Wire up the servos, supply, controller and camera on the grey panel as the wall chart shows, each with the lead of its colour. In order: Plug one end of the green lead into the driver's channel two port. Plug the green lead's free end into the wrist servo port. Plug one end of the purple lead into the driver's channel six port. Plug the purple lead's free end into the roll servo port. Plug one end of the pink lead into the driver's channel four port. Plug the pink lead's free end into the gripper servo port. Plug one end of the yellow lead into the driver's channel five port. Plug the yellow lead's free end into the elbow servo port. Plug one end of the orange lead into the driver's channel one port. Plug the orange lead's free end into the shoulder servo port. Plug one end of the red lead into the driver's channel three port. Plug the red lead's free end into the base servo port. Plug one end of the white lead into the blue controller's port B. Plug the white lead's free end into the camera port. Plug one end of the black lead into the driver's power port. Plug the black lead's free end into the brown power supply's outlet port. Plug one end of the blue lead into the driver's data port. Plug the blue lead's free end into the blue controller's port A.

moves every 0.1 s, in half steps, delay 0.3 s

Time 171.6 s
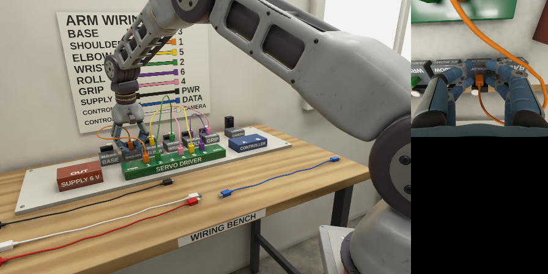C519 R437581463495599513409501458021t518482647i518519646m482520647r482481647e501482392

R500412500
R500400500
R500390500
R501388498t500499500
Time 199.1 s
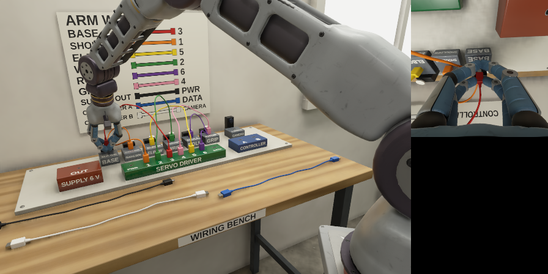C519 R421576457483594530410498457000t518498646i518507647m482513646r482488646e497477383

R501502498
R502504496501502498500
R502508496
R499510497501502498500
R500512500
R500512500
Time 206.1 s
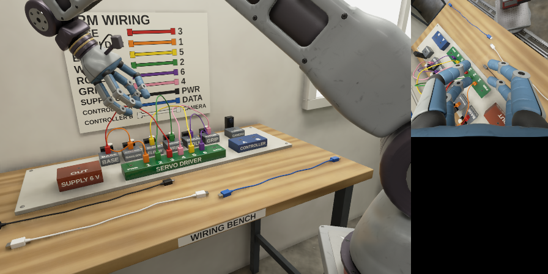C519 R457538420562578507477526406030t518477646i518523647m482523647r482477647e497465367

R541548468489474474500
R541552468491474475500
R540558469491474475500
R540564472489472474500
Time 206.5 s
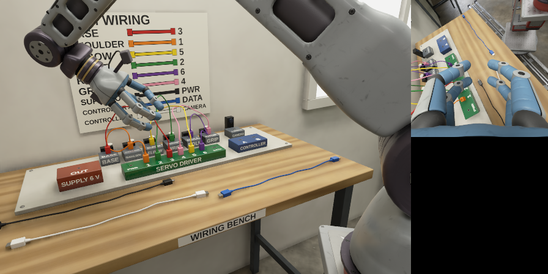C519 R467545413574566515501521402030t518477646i518523647m482523647r482477647e497463363

R542572477489474474500
R542576482491476475500
R540576490493480480500
R531568497494484485500
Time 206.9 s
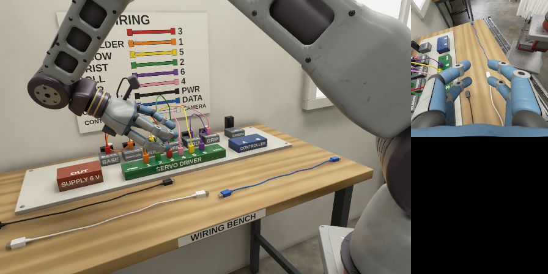C519 R476557407581552526523511403030t518477646i518523647m482523647r482477647e493465359

R524552502497488489500
R516538504498492492500
R510522503
hold
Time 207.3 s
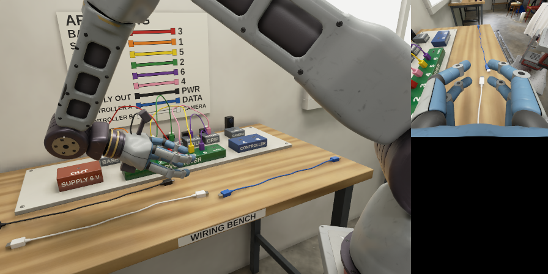C519 R484571405584541536539501408030t518477646i518523647m482523647r482477647e487472359

hold
hold
R500500500
hold
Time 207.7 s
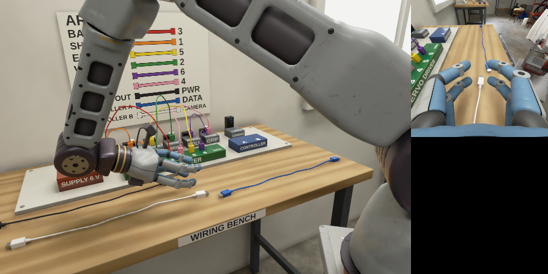C519 R487577405584539538542499409030t518477646i518523647m482523647r482477647e485475360

hold
R506506501500506500500t500501499i500498499m500498499r500502499
R513514505500512500500t500506498i500491497m500491497r500509497
R519522511502516501500t500501500i500498500m500498500r500501500
R520526509502518501500t500502500i500495499m500495499r500504499
R515532506502514501500t500509498i500487496m500487496r500513496
R506534501t500499501i500503501m500502501r500498501
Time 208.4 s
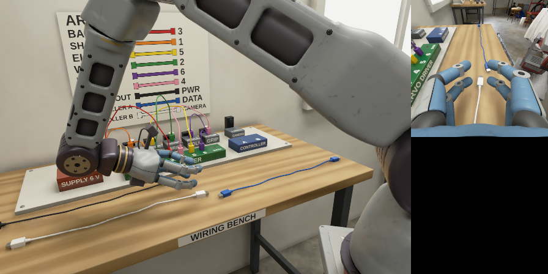C519 R488578406585539535538499408026t518479646i518521646m482521646r482479646e484476361

R500532500i500506502
R500528500
R500520500
R500514500m500502500
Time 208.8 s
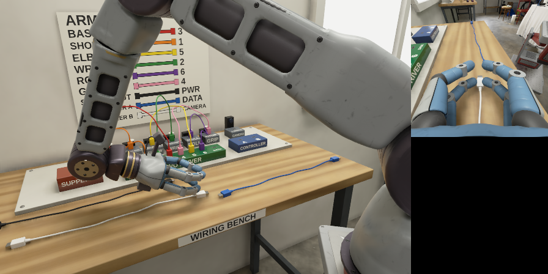C519 R491584407588539527529500404011t518485645i518512644m482512644r482488644e483481366

R500508500
hold
hold
Rt500502500i500498500m500499500r500501500
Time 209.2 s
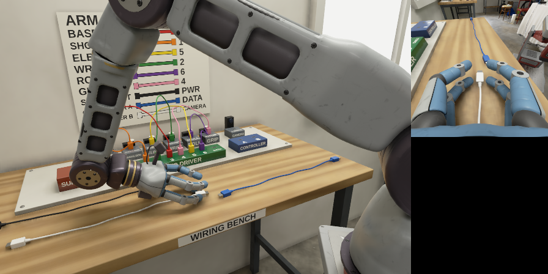C519 R491589407588539527529500404026t518479647i518521647m482520647r482479646e481484367

Rt500505500i500495500m500495500r500505500
Rt500505500
Rt500505500i500494500m500495500r500505500
Rt500505500i500494500m500495500r500505500
Rt500505500i500494500m500495500r500505500
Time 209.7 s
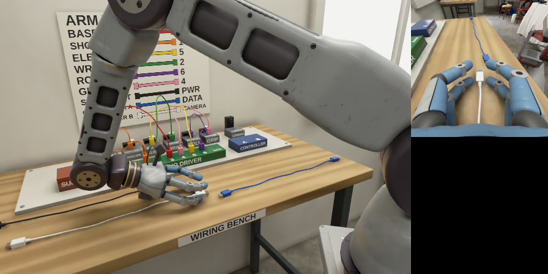C519 R491589407588539527530500404020t518482647i518518647m482519647r482481647e481484367

Rt500505500i500494500m500495500r500505500
Rt500505500i500494500m500500499r500500499
Rt500505500i500494500m500500499r500500499
Rt500505500i500495500
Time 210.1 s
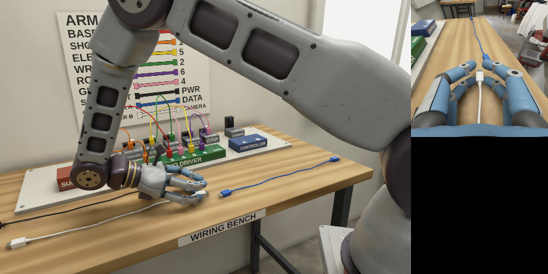C519 R491589407588539527530500404008t518488647i518512647m482515647r482485647e481484367

Rt500503498i500495497m500493498r500507498
Rt500511493i500482489m500479491r500521491
Rt500521486i500469478m500466481r500534481
Rt500527482i500462471m500458472r500542472
hold
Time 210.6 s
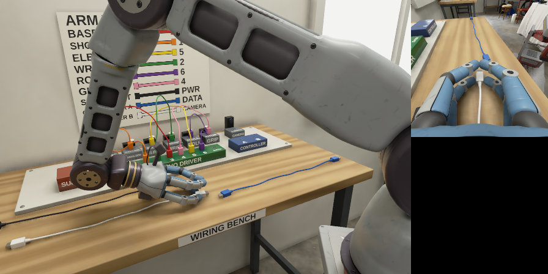C519 R491589407588539527530500404000t518493646i518506647m482514646r482486646e481484367

hold
R505486503502504505500
R512470507503508511500
R522458510506512517500
R527460513510516519500
R534460517512520525500
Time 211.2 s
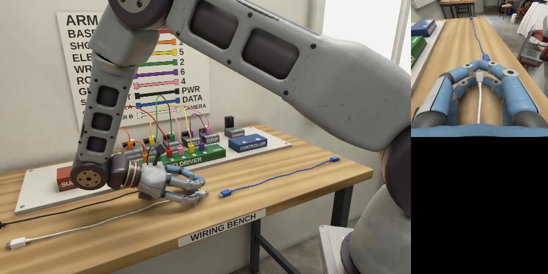C519 R491589407588540527529501404000t518495645i518504645m482513646r482488646e482483367

R537462520512522527500
R540466522513522530500
R540474519513522530500
R541478520513522530500
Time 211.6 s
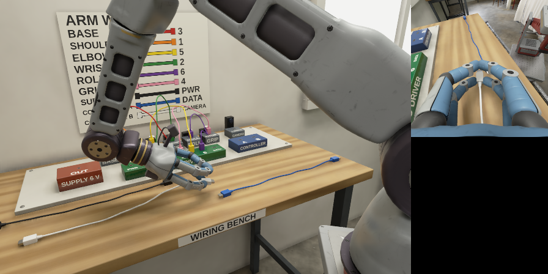C519 R497581409584551520517510402000t518495645i518504645m482513646r482488646e492471368

R540480522513522530500
R540484522513522530500
R539488521513522530500
R540490522513522530500
